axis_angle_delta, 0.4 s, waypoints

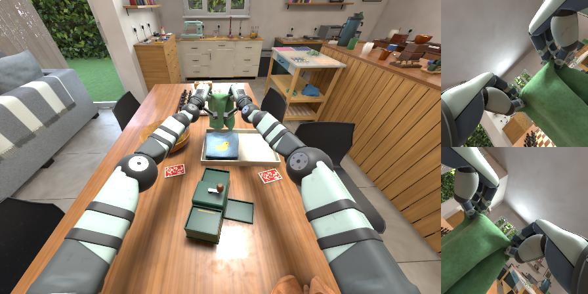R 840 -48 1013, 82 22 -53, 52 12 85, 1, tips 14 29 104, 19 43 106, 4 42 107, -11 39 102. L 844 50 1011, 82 -21 -53, -52 12 -85, 2, tips 14 -28 105, 19 -44 106, 2 -42 107, -11 -39 102. Base. Head 0 42. Camera 140 0 1323, 74 0 -67, 0 -100 0

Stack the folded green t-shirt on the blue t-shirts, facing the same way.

right position: -6.1 0.1 -10.3; rotation: -0.15 0.97 0.19 13.3; gripper: 0.0; thumb: 0.4 3.6 -2.0; index: -0.5 -2.6 -1.4; middle: 0.1 -1.4 -0.8; ring: 0.0 -0.1 0.0
left position: -6.4 0.1 -10.3; rotation: 0.13 0.97 -0.21 13.6; gripper: 0.0; thumb: 0.3 -3.8 -2.1; index: -0.5 2.6 -1.5; middle: 0.3 1.5 -1.0; ring: 0.0 0.0 0.0
base: 0.0 0.0 0.0
